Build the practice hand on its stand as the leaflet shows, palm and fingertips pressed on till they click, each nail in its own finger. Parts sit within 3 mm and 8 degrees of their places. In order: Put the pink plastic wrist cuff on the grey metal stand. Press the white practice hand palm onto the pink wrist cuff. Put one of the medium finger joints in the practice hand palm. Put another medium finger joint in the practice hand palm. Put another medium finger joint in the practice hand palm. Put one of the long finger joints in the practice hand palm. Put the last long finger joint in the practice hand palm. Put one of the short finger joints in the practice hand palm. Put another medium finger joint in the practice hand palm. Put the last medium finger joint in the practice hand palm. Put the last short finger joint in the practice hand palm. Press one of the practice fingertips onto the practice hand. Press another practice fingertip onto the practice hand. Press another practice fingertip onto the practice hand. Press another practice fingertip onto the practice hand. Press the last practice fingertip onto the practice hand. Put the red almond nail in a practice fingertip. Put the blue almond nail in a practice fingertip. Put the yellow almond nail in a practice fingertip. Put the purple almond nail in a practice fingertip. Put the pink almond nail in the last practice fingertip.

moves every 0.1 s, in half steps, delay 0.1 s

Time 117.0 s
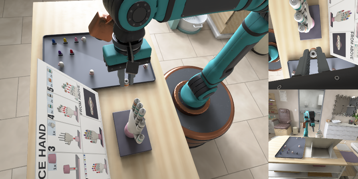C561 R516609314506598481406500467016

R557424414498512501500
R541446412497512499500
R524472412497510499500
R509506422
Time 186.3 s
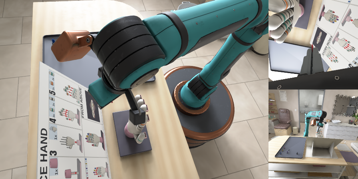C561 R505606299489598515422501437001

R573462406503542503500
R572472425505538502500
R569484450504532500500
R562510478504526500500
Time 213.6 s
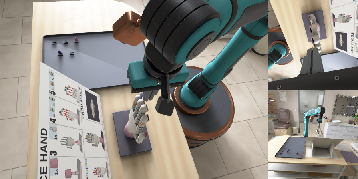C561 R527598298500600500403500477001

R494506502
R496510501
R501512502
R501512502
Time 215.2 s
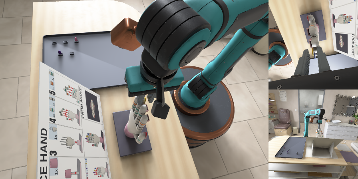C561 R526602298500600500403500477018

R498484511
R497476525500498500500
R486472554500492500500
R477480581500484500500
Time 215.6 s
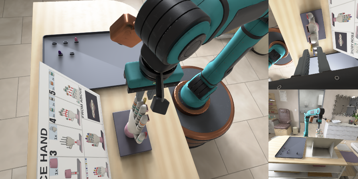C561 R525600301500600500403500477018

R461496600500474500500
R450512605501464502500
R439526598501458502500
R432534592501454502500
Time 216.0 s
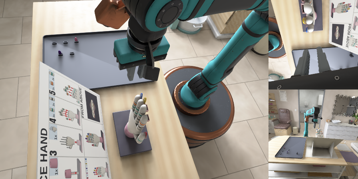C561 R517600318500600499409500458018

R428540585501454502500
R424544580501454502500
R420548577503454501500
R420550576503454501500
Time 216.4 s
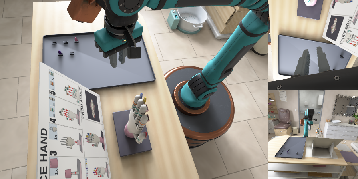C561 R505607331500600499422500438018

R419550574501454502500
R420550571501454502500
R420550571501454502500
R419552569501454502500
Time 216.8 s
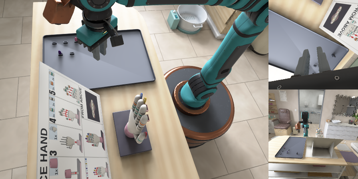C561 R491615343500600500442500419018

R418552570500454500500
R419552567500454500500
R419552567501454502500
R418552566501454502500
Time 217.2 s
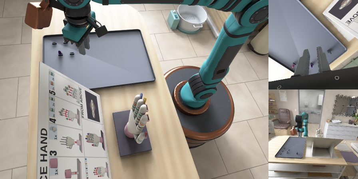C561 R477625354501600500466500406018

R419552567501454502500
R420556565500454500500
R422558566500454500500
R422558564501456502500
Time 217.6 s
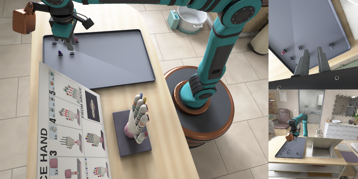C561 R461636367500600500497500400018

R422562564501458502500
R424566563501464502500
R435566555500474500500
R450562543500484500500
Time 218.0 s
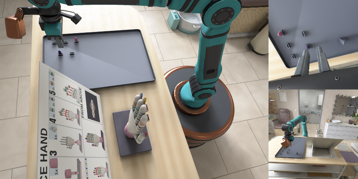C561 R449646376500600500518500402018

R469552525
R487538511
R497522503501500502500
hold
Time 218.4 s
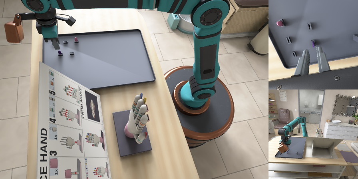C561 R443655381500600500522500403018

hold
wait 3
R503496497
hold
R503496497
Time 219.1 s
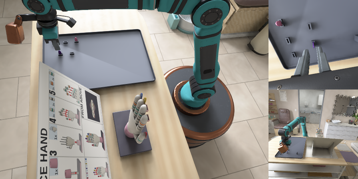C561 R443655381500600500522500403018

hold
hold
R501514497
R501530497
R502542499
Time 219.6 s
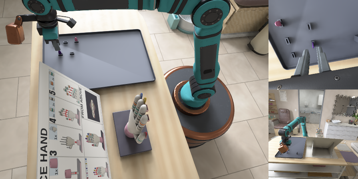C561 R443656380500600500522500403018

R504538499
R504528499
R502518499
hold
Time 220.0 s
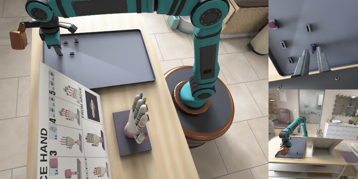C561 R443663380500600500522500403018

hold
hold
R504496499500500500482
hold
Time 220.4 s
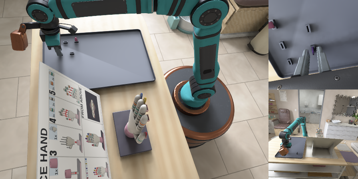C561 R443664381500600500522500403018

hold
hold
R502496499
R502492499
R502486499
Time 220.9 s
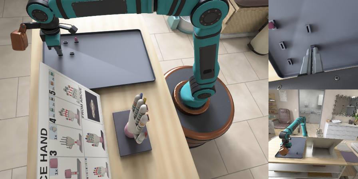C561 R443664380500600500522500403001

R502480499
R502470499
R502458499
R503444497
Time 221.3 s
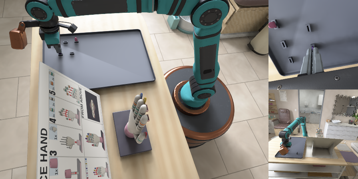C561 R443661381500600500522500403001

R508434493
R520428480500504500500
R538424460500510500500
R557422442500520500500
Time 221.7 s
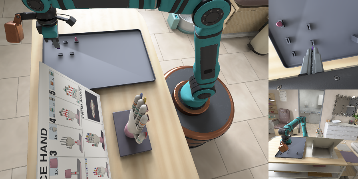C561 R444652380500600500522500402001

R571422428500532500500
R575424422500540500500
R577430421500544500500
R576434420500546500500
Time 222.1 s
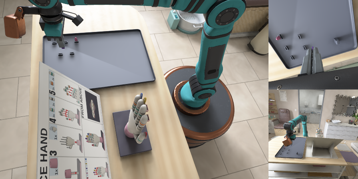C561 R454639369500600500506500400001

R578434419500546500500
R578434419500546500500
R579436421500546500500
R579438421500546500500
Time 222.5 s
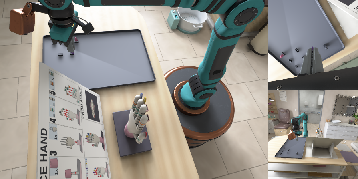C561 R469626354499600500475500403001

R579438421499548498500
R579438421499548498500
R578438419499546498500
R578438419500546500500
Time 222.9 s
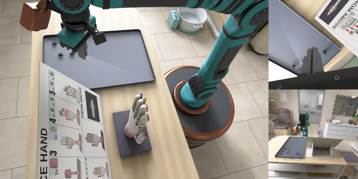C561 R481617342500600500452500412001

R578438419500546500500
R579438421500546500500
R579438421497546499500
R579440421497546499500
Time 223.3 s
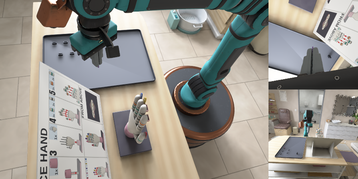C561 R496606326499600501427500431001

R579442421499546498500
R581442420500546500500
R580444418500546500500
R581450416499544498500
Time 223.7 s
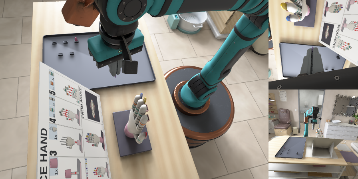C561 R507597314500600501413500451001

R585456414499540498500
R582474417499530498500
R574494429499518498500
R553512448497508499500
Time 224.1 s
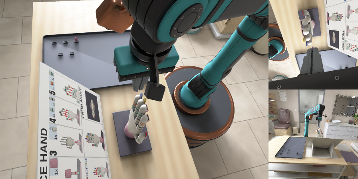C561 R521590300500600501404500473001

R530524472
R513524489
hold
R501504502500500500500
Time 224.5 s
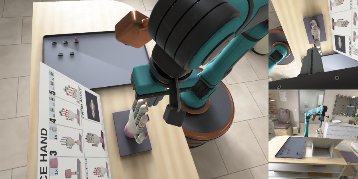C561 R528593293500600500403500477001

hold
hold
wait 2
R502498506
hold
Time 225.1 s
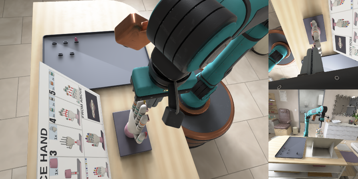C561 R528594293500600500403500477001

R502498506
R501498504
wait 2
R499498503
R494500502
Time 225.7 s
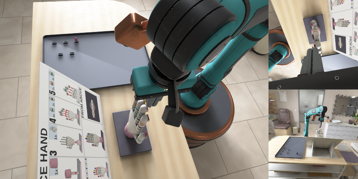C561 R528594293500600500403500477001

R493504503
R494508502
R499512503
R501512502
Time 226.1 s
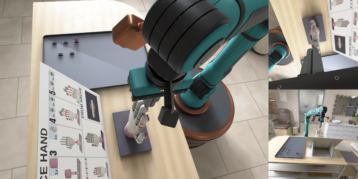C561 R527596293500600500403500477001

R503512503
R503510503
R503508503
hold
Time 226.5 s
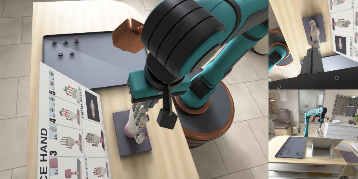C561 R527598293500600500403500477001

hold
hold
R501498502
hold
R501498502500500500517
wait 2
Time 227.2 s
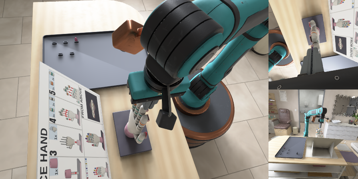C561 R527598293500600500403500477003

hold
R503492507
R500480517
R499472541498498501500
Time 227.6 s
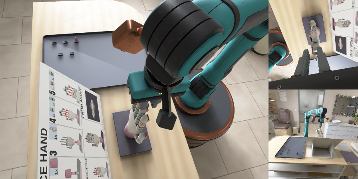C561 R527598293500600500403500477018

R494474575498492501500
R487488606500480500500
R476504623500468500500
R462520624500460500500
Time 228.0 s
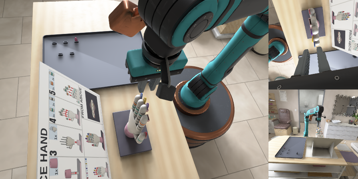C561 R524595309500600500405500468018

R451532617500456500500
R443540614501454502500
R439546609501454502500
R435548606501452502500
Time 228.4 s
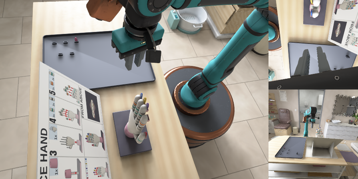C561 R515602328501600499417500444018

R432552603501452502500
R430554602503452501500
R429556600501454502500
R428556598501454502500
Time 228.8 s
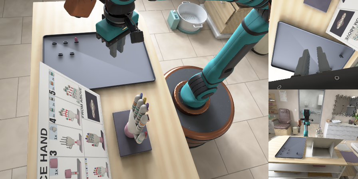C561 R505610343501600499434500425018

R427556596501454502500
R427556596501452502500
R427556596501452502500
R427556596501452502500
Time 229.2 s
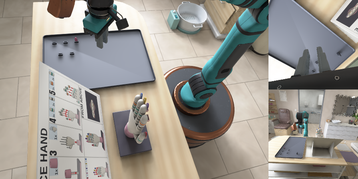C561 R492619359501600499457499410018

R427558594501454502500
R429558594501454502500
R429560594501454502500
R431560593501454502500
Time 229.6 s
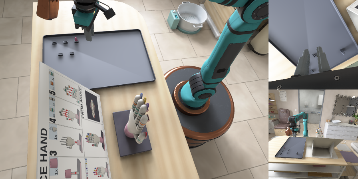C561 R479630375501600499483499401018

R430562591501454502500
R432564590501456502500
R433568588501460502500
R441568580503470501500
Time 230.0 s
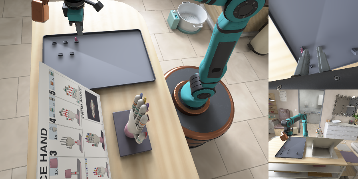C561 R465642393500600499513499401018

R450568566503480501500
R466558545
R483546523
R495530508
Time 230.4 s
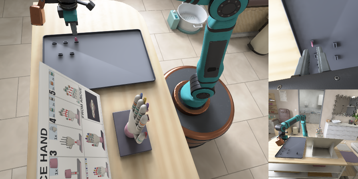C561 R458652402500600500522500402018

hold
hold
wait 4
R502496495
hold
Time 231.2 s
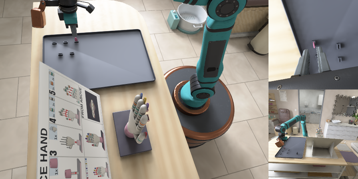C561 R458655402500600500522500402018

hold
hold
hold
R503514497
R503530497
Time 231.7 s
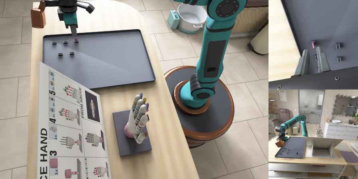C561 R458655402500600500522500402018

R503542497
R502540499
R502528499
R502518499
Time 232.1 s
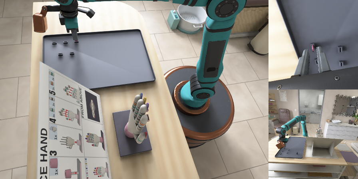C561 R458661402500600500522500402018

hold
hold
hold
R504498499500500500482
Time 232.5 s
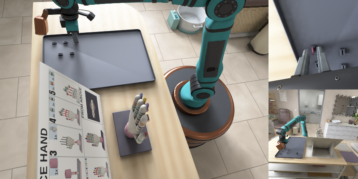C561 R458664402500600500522500402018

hold
hold
R502496499
R502494499
R502490499
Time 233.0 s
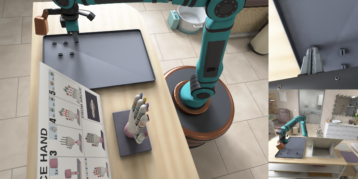C561 R458664402500600500522500402001

R502486499
R502482499
R502470499
R504456499
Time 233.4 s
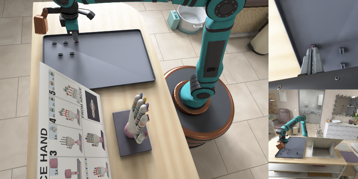C561 R458663402500600500522500402001

R508432486
R513410467500504500500
R524400439500512500500
R534402414500522500500
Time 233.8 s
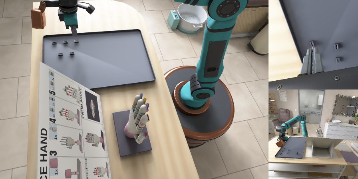C561 R458653400500600500522500402001

R542414396500532500500
R546422386500538500500
R547432382500542500500
R550438378500544500500
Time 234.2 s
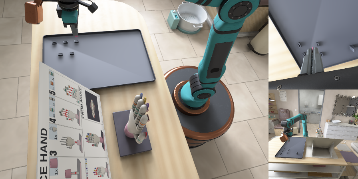C561 R464638384500600500505500400001

R549444376498544501500
R551446376498544501500
R551448376498544501500
R550450374500544500500
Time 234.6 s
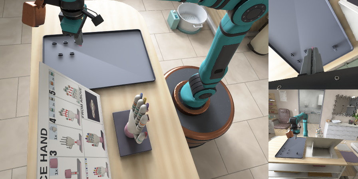C561 R473628363499600500479500402001

R550452374499544498500
R550450374499546498500
R553450375499546498500
R554450377498544501500
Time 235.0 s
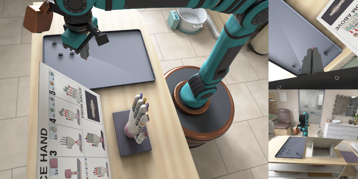C561 R481620342500600500454500411001

R556448378498544501500
R560448381498544501500
R563444384499544498500
R568444386499544498500
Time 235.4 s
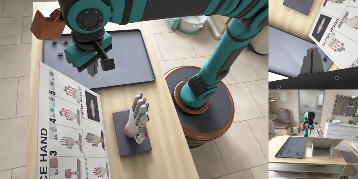C561 R491611321499600500432500427001

R573438393499544498500
R579436399499544498500
R589430413499544498500
R596428427497544499500
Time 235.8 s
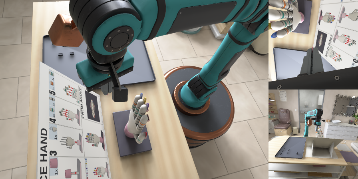C561 R503601302500600501415500447001

R603434444498542501500
R605448456498536501500
R595478468499526498500
R571518479499516498500
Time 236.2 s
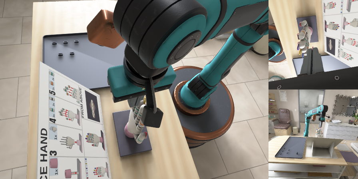C561 R522590290499600500404499472001

R544542487499508498500
R524546495
R511532500
R503516503
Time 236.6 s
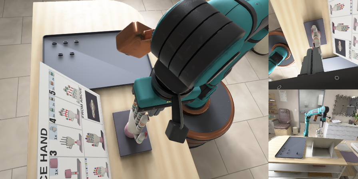C561 R529595287500600500403500477001

hold
hold
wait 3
R502498506
R500498506
